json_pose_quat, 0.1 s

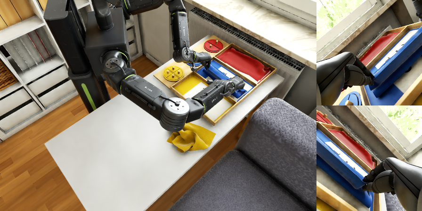R 619 -205 47, 29 18 -94, 79 51 34, 0, tips 12 34 106, 21 40 105, 4 40 107, -8 36 47, -18 35 43. L 529 -39 47, 34 4 -94, -89 -30 -34, 0, tips 7 -36 105, 14 -42 105, 6 -38 53, -8 -36 47, -18 -35 43. Base. Camera 182 -872 926, 4 58 -81, 99 -14 -5
{"right": {"position": [0.619, -0.205, 0.047], "rotation": [0.084, 0.471, 0.865, 0.151], "gripper": 0.000, "thumb": [0.012, 0.034, 0.106], "index": [0.021, 0.040, 0.105], "middle": [0.004, 0.040, 0.107], "ring": [-0.008, 0.036, 0.047], "little": [-0.018, 0.035, 0.043]}, "left": {"position": [0.529, -0.039, 0.047], "rotation": [0.118, -0.797, 0.578, -0.128], "gripper": 0.000, "thumb": [0.007, -0.036, 0.105], "index": [0.014, -0.042, 0.105], "middle": [0.006, -0.038, 0.053], "ring": [-0.008, -0.036, 0.047], "little": [-0.018, -0.035, 0.043]}, "base": [0.000, 0.000, 0.000]}

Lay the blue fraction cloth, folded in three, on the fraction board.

{"right": {"position": [0.622, -0.203, 0.046], "rotation": [0.086, 0.475, 0.863, 0.150], "gripper": 0.001, "thumb": [0.015, 0.053, 0.098], "index": [0.018, 0.032, 0.102], "middle": [0.004, 0.031, 0.101], "ring": [-0.009, 0.035, 0.047]}, "left": {"position": [0.534, -0.036, 0.045], "rotation": [0.117, -0.794, 0.582, -0.130], "thumb": [0.014, -0.052, 0.100], "index": [0.016, -0.028, 0.099], "middle": [0.006, -0.037, 0.053], "ring": [-0.009, -0.036, 0.047], "little": [-0.018, -0.034, 0.043]}}
